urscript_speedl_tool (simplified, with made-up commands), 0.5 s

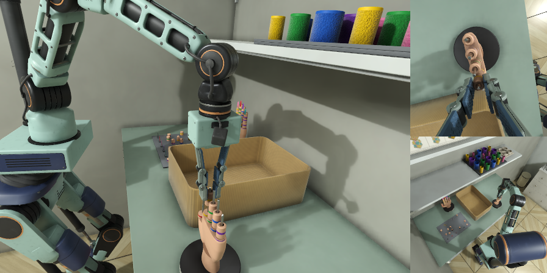R 30 321 450, 2 100 0, -94 1 -34, 19. Base. Camera 531, 2 39 92, 100 -6 0

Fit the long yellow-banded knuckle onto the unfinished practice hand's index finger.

speedl(in_tool([0.000, 0.001, 0.037, 0.00, 0.00, 0.00]), a=5)
rq_move(255)
set_base([0.000, 0.000, 0.000])
